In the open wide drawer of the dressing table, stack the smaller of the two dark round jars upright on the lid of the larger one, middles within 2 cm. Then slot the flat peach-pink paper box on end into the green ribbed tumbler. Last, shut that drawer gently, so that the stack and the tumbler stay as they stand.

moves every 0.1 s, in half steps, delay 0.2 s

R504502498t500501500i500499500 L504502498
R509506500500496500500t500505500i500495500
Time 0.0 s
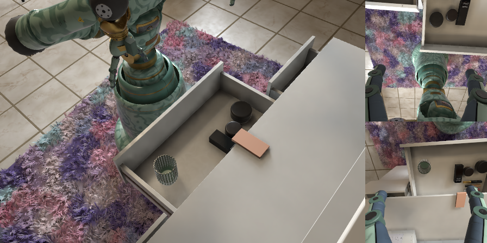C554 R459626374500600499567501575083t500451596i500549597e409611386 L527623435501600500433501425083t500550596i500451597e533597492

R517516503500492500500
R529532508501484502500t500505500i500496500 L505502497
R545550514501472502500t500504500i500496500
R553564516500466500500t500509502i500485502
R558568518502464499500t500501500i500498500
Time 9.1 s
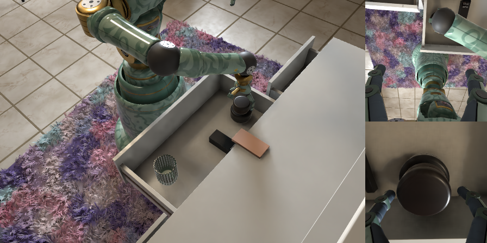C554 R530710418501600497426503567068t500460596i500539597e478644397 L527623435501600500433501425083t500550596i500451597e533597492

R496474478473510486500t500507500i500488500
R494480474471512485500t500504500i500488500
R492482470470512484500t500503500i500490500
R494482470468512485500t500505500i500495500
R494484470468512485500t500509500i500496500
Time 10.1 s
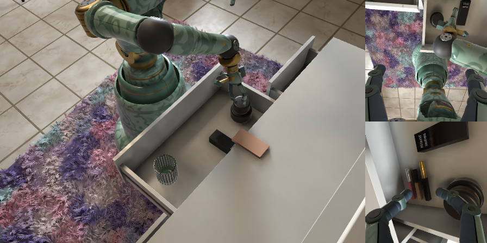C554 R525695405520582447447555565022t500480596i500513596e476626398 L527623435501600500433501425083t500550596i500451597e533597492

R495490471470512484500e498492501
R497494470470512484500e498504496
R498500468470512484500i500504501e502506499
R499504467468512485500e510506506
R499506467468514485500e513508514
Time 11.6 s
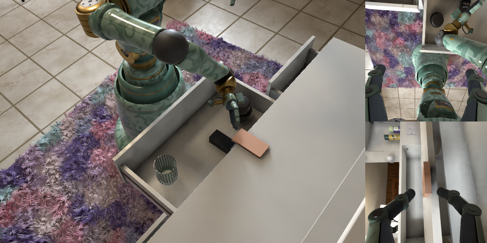C554 R521691382515508401493600507023t500483596i500517597e483641403 L527623435501600500433501425083t500550596i500451597e533597492

hold
hold
R504506498
R505508497
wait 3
R503506492
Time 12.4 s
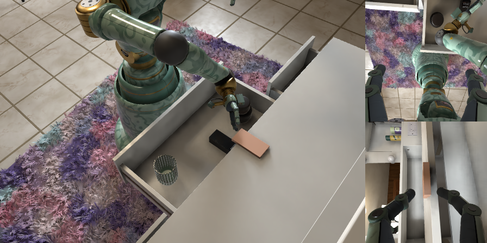C554 R522691381514507401493600506023t500483596i500517597e483642403 L527623435501600500433501425083t500550596i500451597e533597492

R504506485
R505506478499500498500e488488484
R506506472e482494478
R507508470e483494479
R507508474t500505500i500495500e484492481
R506508481e484492481
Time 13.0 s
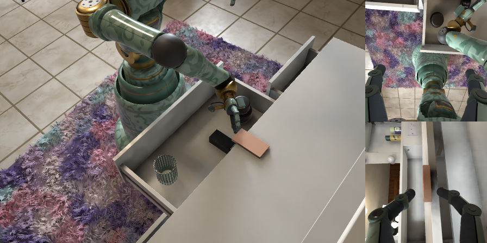C554 R522691377515506401494600506023t500483596i500517597e481643401 L527623435501600500433501425083t500550596i500451597e533597492

R506506486t500505500i500495500e485490483
Rt500505500i500495500
Rt500505500i500495500
Rt500505500i500495500
Rt500505500i500494500
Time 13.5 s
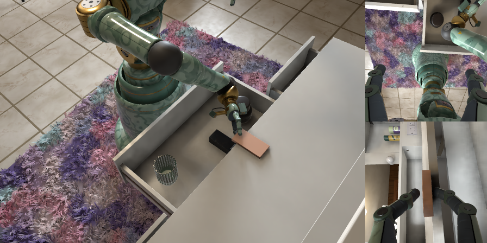C554 R522692373515507401494600506012t500489596i500512597e479645398 L527623435501600500433501425083t500550596i500451597e533597492

R504504498t500502499i500496498
R499498503501500502500t500506497i500490495
R494490505504500505500t500509495i500486492
R486476513509500509500i500487494
R478464518511500513500
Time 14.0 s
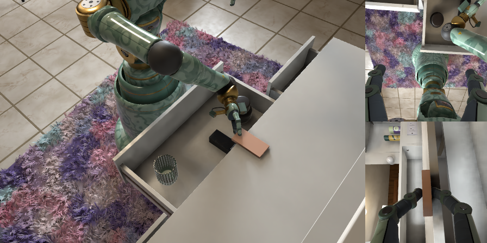C554 R522691374515507401493600506005t500492596i500508597e478643397 L527623435501600500433501425083t500550596i500451597e533597492

R472462516514500515500
R470468511516500519500
R465478502520500522500
R463486494524502526500
R461490488525502528500
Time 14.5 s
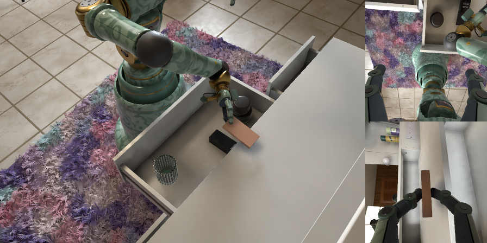C554 R515682378513519403481597516004t500493596i500508597e473633393 L527623435501600500433501425083t500550596i500451597e533597492

R460492486526500530500
R461492484526500530500
R461494484526500530500
R462496485526500530500e445456487
R465498484526500530500e447466488
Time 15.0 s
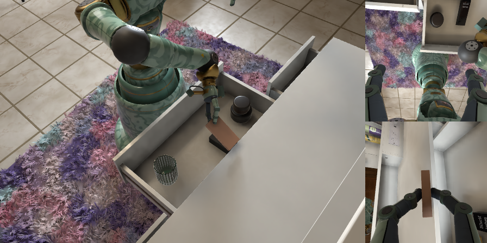C554 R504678376505543410458583537004t500493596i500508597e461624387 L527623435501600500433501425083t500550596i500451597e533597492

R469502482526500530500e444486481
R472504480526500530500e446496480
R475508481526502530500
R477510480526502530500
R479510479526500530500
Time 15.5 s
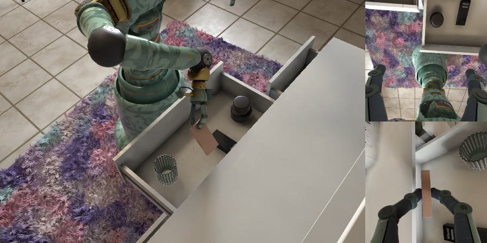C554 R493678372491563423438557554004t500493596i500508597e450621383 L527623435501600500433501425083t500550596i500451597e533597492

R479510479526500530500
R477512480526500530500
R477512480525500528500
R480510481524500526500
R482510482523500524500
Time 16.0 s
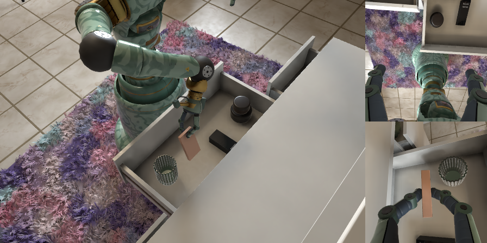C554 R485680367469575441427521565004t500493596i500508597e446622381 L527623435501600500433501425083t500550596i500451597e533597492

R488508486516500519500
R494506492508500512500
R500504496505500506500
hold
hold
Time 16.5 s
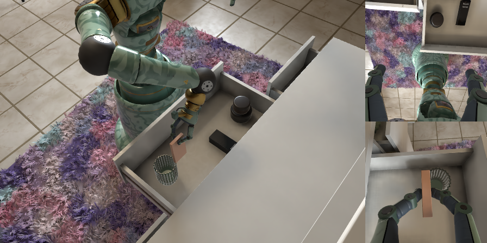C554 R480681364457577453425499566004t500493596i500508597e446624380 L527623435501600500433501425083t500550596i500451597e533597492

hold
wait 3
R505500497
hold
hold
R503504496
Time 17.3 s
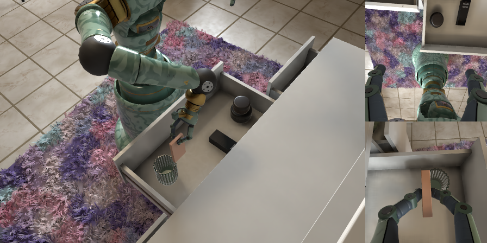C554 R480681364457577453425498566004t500493596i500508597e446624380 L527623435501600500433501425083t500550596i500451597e533597492

hold
R496504495
R488504493498500501500
R473506486
R463508483499500503500e434500488
R463516485
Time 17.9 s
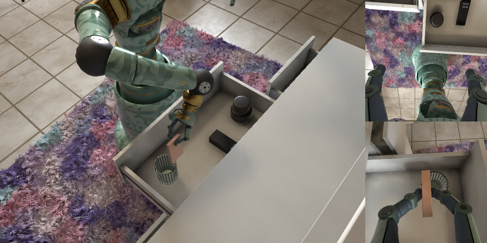C554 R478681363456576452425498566004t500493596i500508597e444624380 L527623435501600500433501425083t500550596i500451597e533597492

R473524486499500503500
R487534491
R497546495e474518493
R503556496e482532491
R504562498e486528494
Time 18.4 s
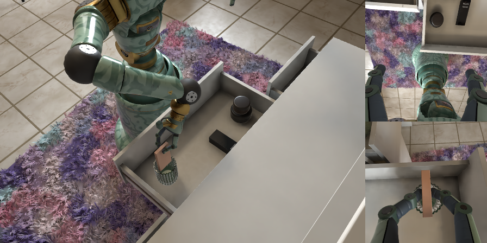C554 R470688361456575452425498566004t500493596i500508597e437629377 L527623435501600500433501425083t500550596i500451597e533597492

R504562498e484532495
R504560498e484534495
R503546496
R505534497t500507497i500491496
R504520498t500502499i500497499
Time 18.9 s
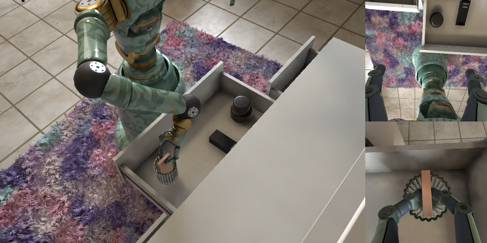C554 R470702361455575452425498566004t500493596i500508597e439638376 L527623435501600500433501425083t500550596i500451597e533596492

R504514498t500499500i500501500
Rt500496500i500503500
Rt500495500i500505500
Rt500493500i500506500
Rt500495500
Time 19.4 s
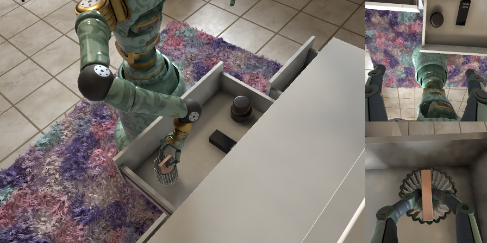C554 R470705361455575452425498566011t500489596i500511597e440641376 L527623435501600500433501425083t500550596i500451597e533597492

hold
R504502498i500501500
R504494498499498503500
R507482501497494504500
R510468511496486506500
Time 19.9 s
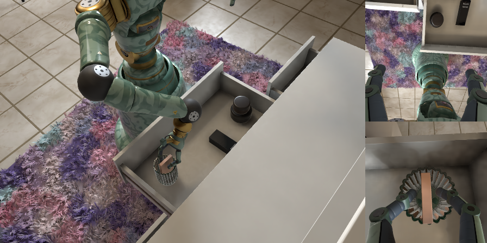C554 R470705361455575452425498566020t500484596i500515597e440641376 L527623435501600500433501425083t500550596i500451597e533597492

R511456522496482511500
R510460542495478513500
R509470567494474514500
R507478586494470514500
R505486596494470514500
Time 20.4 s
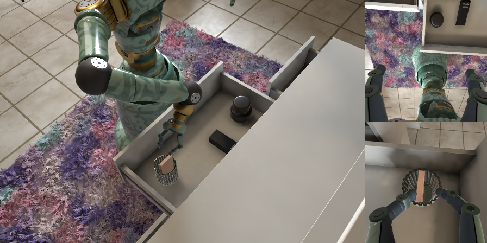C554 R472695368458570442416493554020t500484596i500515597e440636377 L527623435501600500433501425083t500550596i500451597e533597492

R505490600492470515500e559478520
R506492602492470515500e587462537
R506498602493470517500e607456559 Le494488523
R505504600493468517500e618466580
R504510598493468517500e621476605
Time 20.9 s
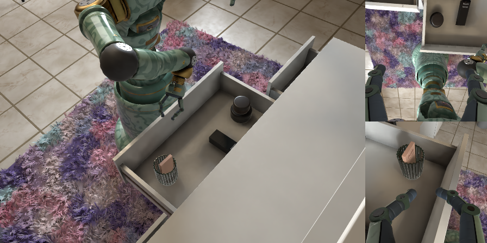C554 R473691395468560426405484528020t500484596i500515597e455631382 L527623435501600500433501425083t500550596i500451597e533596492

R503514597493468517500e615486622 Le492486524
R502524581493468517500e595514616
R505534560492468515500
R507550532493468517500
R509560509493466517500
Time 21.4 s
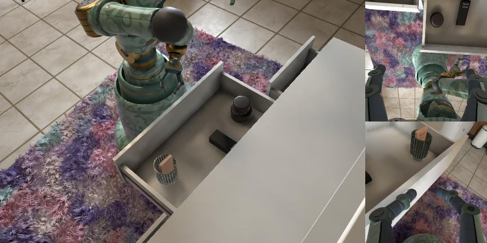C554 R473694419484549415405470501020t500484596i500515597e484628407 L527622436501600500433501425083t500550596i500451597e532597492

R508562498495468516500
R508558494495472513500e516556532
R505544493496480511500e506552517
R504528494496486506500e502540508
R503516496
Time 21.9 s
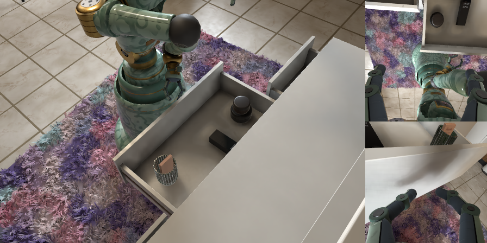C554 R475708421504542410414456476020t500484596i500515597e492644419 L528623436501600500433501425083t500550596i500451597e533597492

hold
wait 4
R499506498
hold
hold
R501504497
